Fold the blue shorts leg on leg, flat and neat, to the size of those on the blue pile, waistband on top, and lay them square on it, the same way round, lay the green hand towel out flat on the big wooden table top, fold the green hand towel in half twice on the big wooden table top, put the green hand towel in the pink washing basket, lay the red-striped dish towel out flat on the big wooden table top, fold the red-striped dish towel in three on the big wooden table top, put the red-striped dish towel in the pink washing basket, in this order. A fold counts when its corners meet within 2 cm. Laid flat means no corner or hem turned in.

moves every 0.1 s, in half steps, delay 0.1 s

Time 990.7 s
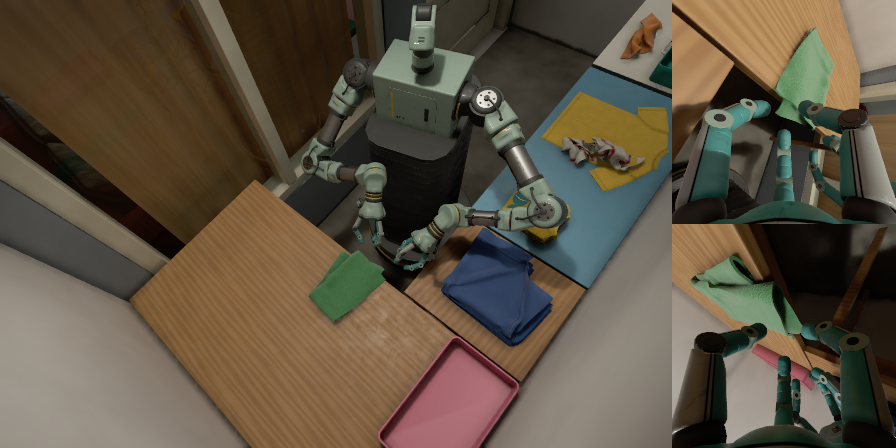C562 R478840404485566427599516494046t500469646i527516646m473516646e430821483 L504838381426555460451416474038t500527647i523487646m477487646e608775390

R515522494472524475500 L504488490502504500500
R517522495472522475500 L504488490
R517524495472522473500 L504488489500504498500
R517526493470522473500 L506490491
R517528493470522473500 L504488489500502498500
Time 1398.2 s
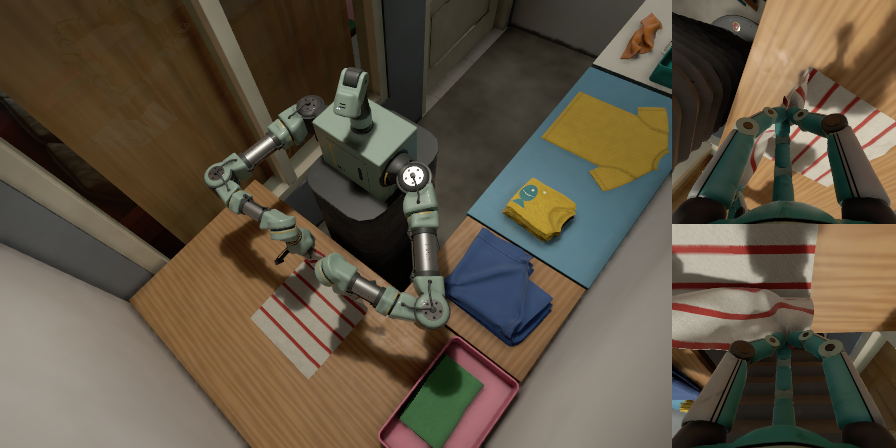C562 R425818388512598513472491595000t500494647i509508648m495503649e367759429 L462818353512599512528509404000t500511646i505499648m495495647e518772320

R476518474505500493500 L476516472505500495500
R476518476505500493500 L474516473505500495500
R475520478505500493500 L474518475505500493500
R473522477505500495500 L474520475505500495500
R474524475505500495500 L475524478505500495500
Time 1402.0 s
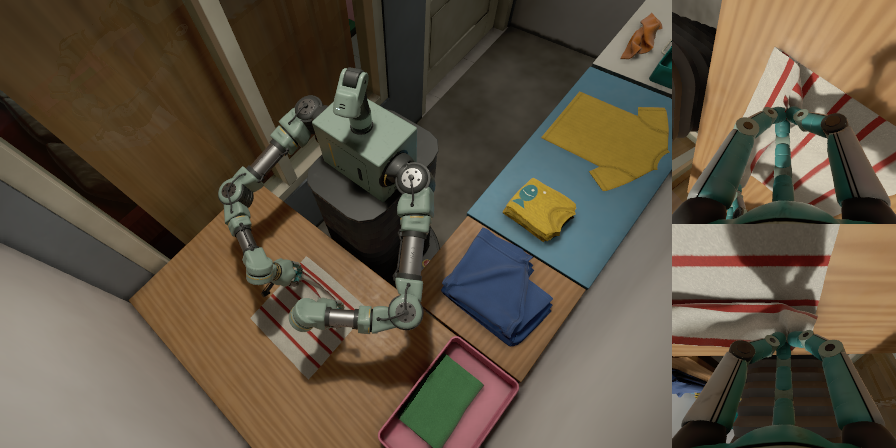C562 R413834375525593526470482594000t500494648i509508648m495503649e371773426 L450834339525593526530518406000t500511646i505499648m495495647e506780323

R528462529495500505500 L527460531495500505500e530486493
R527462531495500507500 L527462531495500505500
R529462531495500507500 L527462531493500505500
R529464533493500505500 L527464531493500505500
R529466533493500505500 L531466534495500505500
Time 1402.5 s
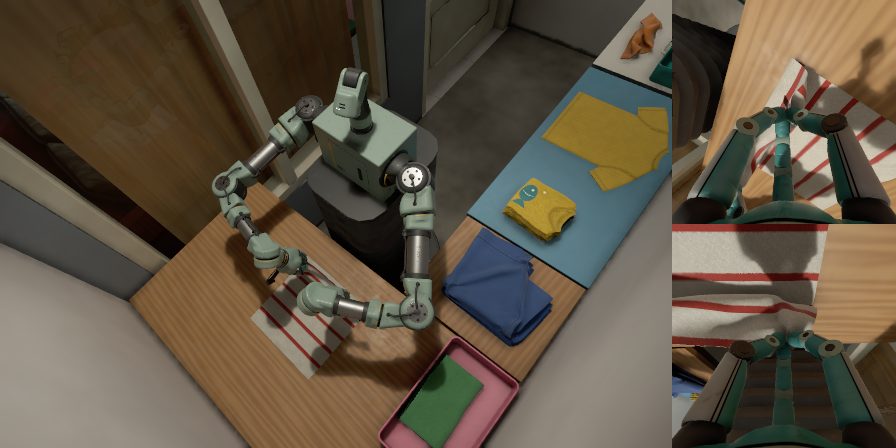C562 R418826381520596522471485594000t500494648i509508648m495503649e368767428 L455826345521595522529515406000t500511646i505499648m495495647e512776321

R531474536493500505500 L532474536495500507500
R532480536495500507500 L532480536495500507500
R532488536495500505500 L531486534493500505500
R529492531495500503500 L527490531495500503500
R522494526495500503500 L522494526495500503500
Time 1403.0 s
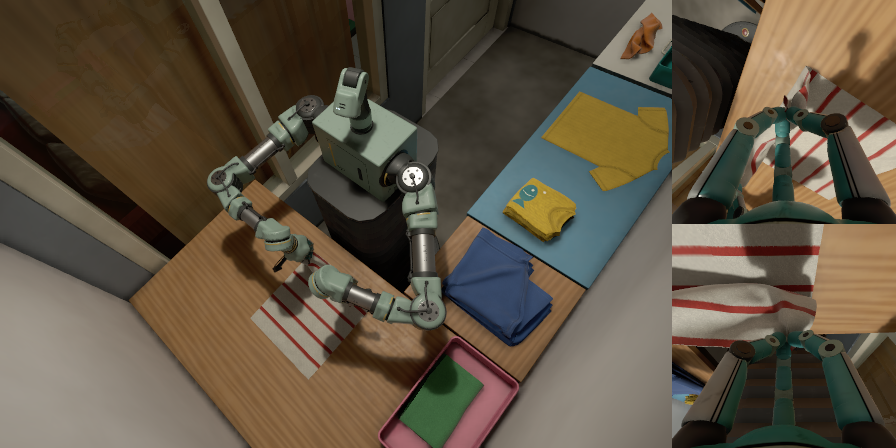C562 R425821388516597517471488595000t500494648i509508648m495503649e367763429 L462821352516597517529512405000t500511646i505499648m495495647e519773320

R515496521 L515496521
R505498509500500500500 L505498509500500500500
R494502497502500498500 L494502497503500496500
R484506485505500495500 L484506485505500495500
R477510478507500493500 L477508478507500493500
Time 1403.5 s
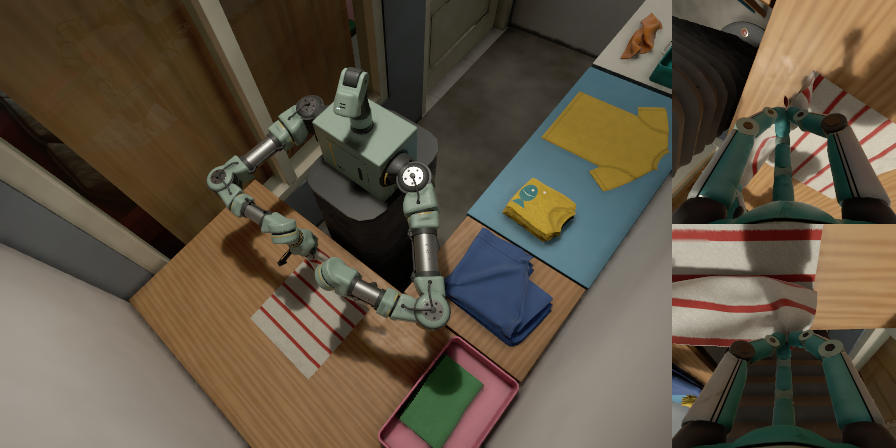C562 R427821390515597516472489595000t500494648i509508648m495503649e367763429 L464821354516597516529511405000t500511646i505499648m495495647e519773320

R474512475508500491500 L476512476507500493500e475516504
R473514477508500491500 L475514478507500493500e473516504
R475516478507500493500 L475516480507500493500e469518505
R477518480507500493500 L477516480507500493500
R479520480507500493500 L477520480507500493500
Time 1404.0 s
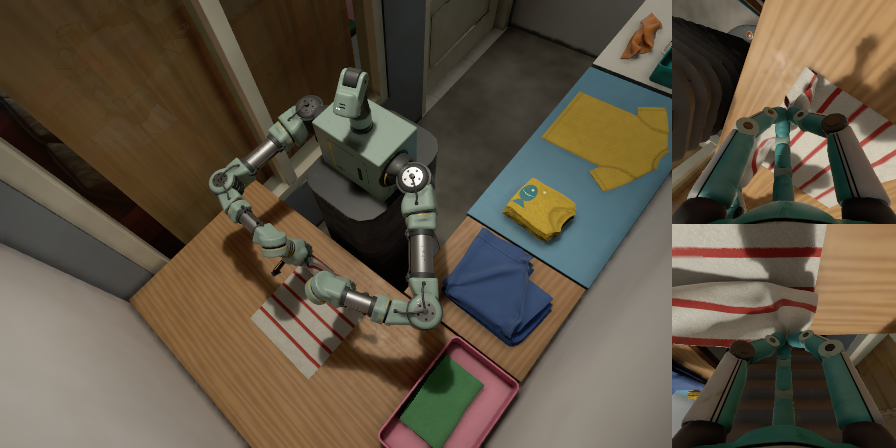C562 R422825384521595522471485594000t500494648i509508648m495503649e368767428 L459825349521595522530515406000t500511646i505499648m495495647e514776321

R479522480507500493500 L479522480507500493500
R481526481507500493500 L479526480507500493500
R481526483507500493500 L481526483507500493500
R484524487505500495500 L486524487505500493500
R487518492505500495500 L489518492505500495500
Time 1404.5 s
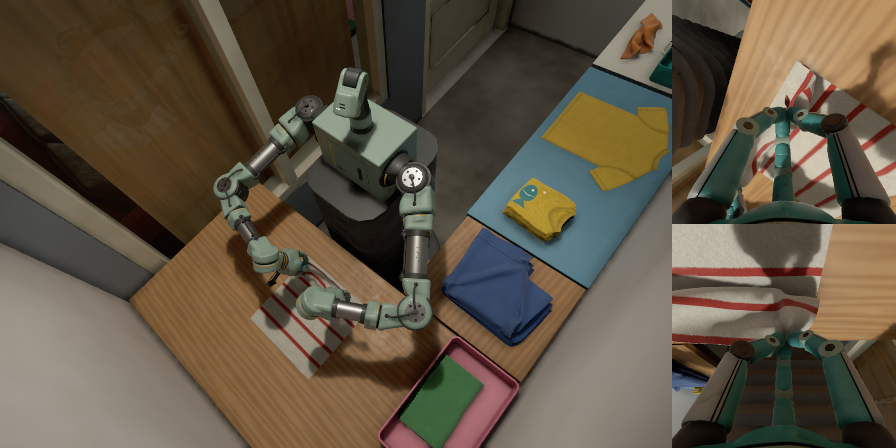C562 R417831380526592528470480593000t500494648i509508648m495503649e371772426 L454830344527592528531520407000t500511646i505499648m495495647e508779322

R494510497 L495510495
hold
L500498502
hold
hold
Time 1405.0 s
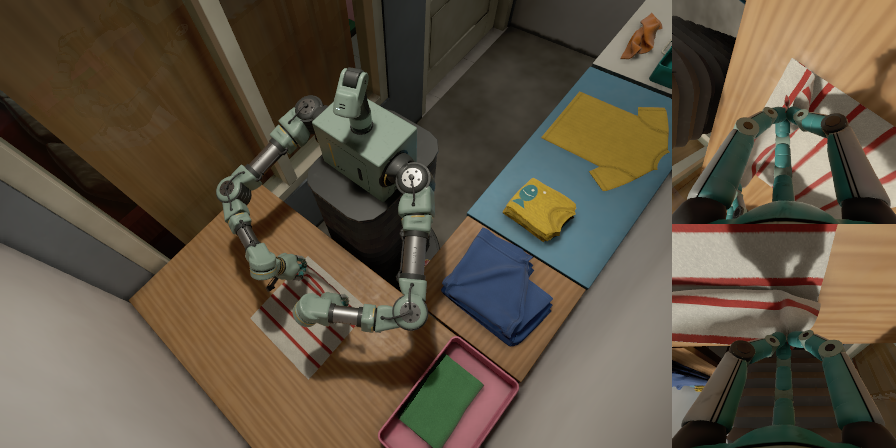C562 R416833379528591530469479593000t500494648i509508648m495503649e371773426 L453833343528591530531521407000t500511646i505499648m495495647e507780323

R498498502
R496500499500500498500 L496500499500500498500
R491504494503500496500 L493504495503500496500
R488510490505500495500 L488512488505500495500
R482516485507500493500 L485516483507500493500
R481520483507500493500 L481520483507500493500
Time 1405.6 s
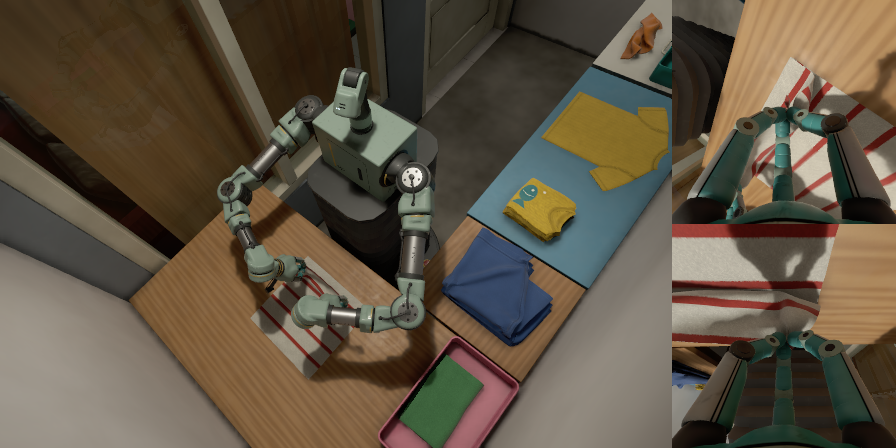C562 R415834377530590531469478593000t500494648i509508648m495503649e373775424 L452834341530590532531522408000t500511646i505499648m495495647e504781323

R481522483507500493500 L481520483508500491500
R481522483507500493500 L480520485507500493500e458500509
R482522485507500493500 L483522483505500493500
R482522485507500493500 L483522483505500493500
R482524485507500493500 L483524483507500493500
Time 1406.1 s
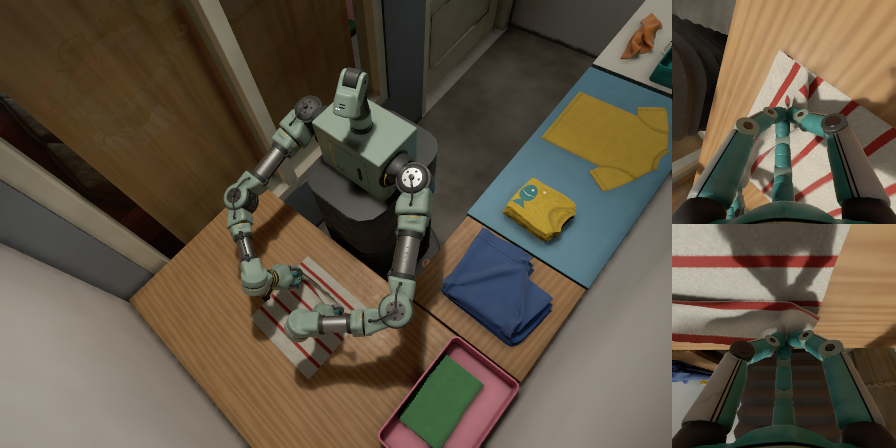C562 R410839373535586537468474591000t500494648i509508647m495503649e379778420 L448839337535586537533526409000t500511646i505499648m495495647e496781325

R482524485507500493500 L482524485507500493500
R484526485505500493500 L484524487507500493500
R488520490505500495500 L488520490505500495500
R491516494503500494500 L491514494503500494500
L496508497
